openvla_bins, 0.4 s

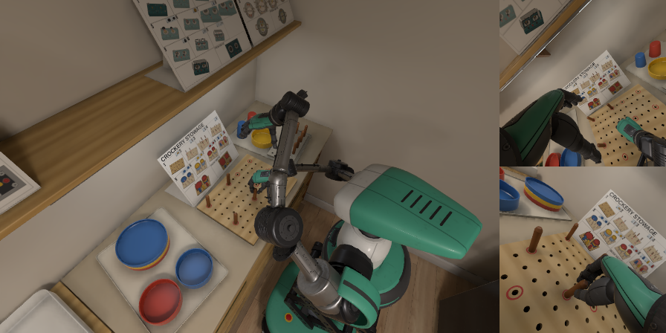R 32 116 1124, -17 65 74, -96 -27 2, 10, tips 16 36 126, 22 64 127, 4 59 125, -10 40 66, -22 39 60. L 40 -98 840, -4 66 75, 83 44 -34, 96, tips 15 12 123, 21 -106 124, 4 -106 125, -13 -107 122, -28 -104 102. Base. Camera 1895, 4 -65 -75

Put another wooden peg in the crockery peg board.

128 126 126 128 128 128 43 127 124 128 127 132 128 127 132 128 128 128 128 128 128 128 128 128 128 128 128 128 255 128 128 128 128 128 128 128 128 128 128 128 128 128 128 128 128 128 128
